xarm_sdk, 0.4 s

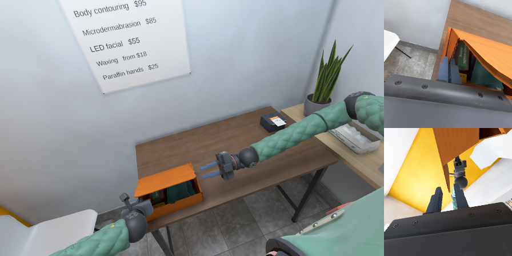R 543 90 218, 8 100 0, -59 5 -81, 27. L 598 382 127, 81 -6 -59, -6 -100 2, 3. Base. Camera 100 245 856, 74 -22 -64, -37 -92 -12
right.set_servo_cartesian([543.3, 89.7, 217.6, -89.8, 36.1, -4.6])
right.set_gripper_position(206)
left.set_servo_cartesian([598.1, 382.0, 126.6, 177.6, -53.9, -1.6])
left.set_gripper_position(21)
base.move(0.0, 0.0, 0.0)

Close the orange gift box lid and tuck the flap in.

right.set_servo_cartesian([541.4, 121.6, 220.3, -89.8, 36.1, -4.6])
right.set_gripper_position(167)
left.set_servo_cartesian([598.3, 382.3, 126.3, 177.6, -53.8, -1.3])
left.set_gripper_position(32)
